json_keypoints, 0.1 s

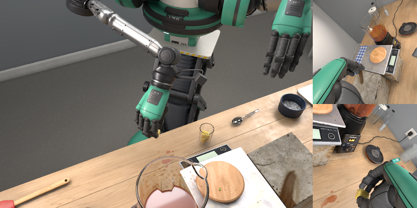R 514 84 143, 0 0 -100, 99 -13 0, 14, tips 15 33 124, 21 62 126, 4 62 125, -12 57 122, -28 59 109. L 393 332 395, 0 0 -100, -100 0 0, 96, tips 15 12 123, 21 -106 124, 4 -106 125, -13 -107 122, -28 -104 102. Camera 1017 274 822, -64 -24 -73, -35 94 0
{"right": {"points": [513.1, 83.8, 263.3, 497.1, 86.3, 143.2, 530.4, 82.0, 143.4], "thumb": [15.1, 33.2, 123.7], "index": [21.2, 61.5, 125.7], "middle": [3.9, 62.0, 124.8], "ring": [-12.4, 56.6, 121.9], "little": [-27.8, 58.8, 109.4]}, "left": {"points": [393.0, 331.7, 514.6, 334.9, 331.6, 394.7, 450.9, 331.6, 394.6], "thumb": [15.0, 11.9, 123.1], "index": [21.1, -105.6, 124.2], "middle": [4.0, -106.2, 125.3], "ring": [-12.6, -106.9, 121.5], "little": [-28.2, -104.4, 102.2]}}

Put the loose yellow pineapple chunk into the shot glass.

{"right": {"points": [480.3, 123.2, 263.0, 470.3, 123.2, 143.0, 490.3, 123.4, 143.0], "thumb": [16.1, 44.1, 120.5], "index": [20.7, 53.2, 123.3], "middle": [4.1, 58.4, 123.7], "ring": [-12.4, 57.2, 121.9], "little": [-27.7, 58.7, 109.4]}, "left": {"points": [392.9, 331.6, 514.7, 334.8, 331.6, 394.7, 450.8, 331.6, 394.7]}}
